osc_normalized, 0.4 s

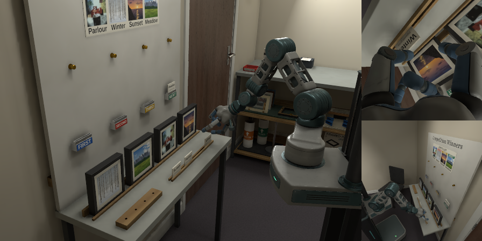R 407 -458 117, 67 -30 -68, 62 -27 73, 0, tips 0 -37 158, 60 0 158, 0 -24 98, -60 0 158. Camera 447 1151 809, 6 -92 -38, -100 -7 1

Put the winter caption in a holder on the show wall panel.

[-0.001, 0.005, -0.128, 0.000, 0.000, 0.000, 1.00, 0.000, 0.000, 0.000, 0.000, 0.000, 0.000, 0.000, 0.000, 0.000, 0.000, 0.000, 0.000]
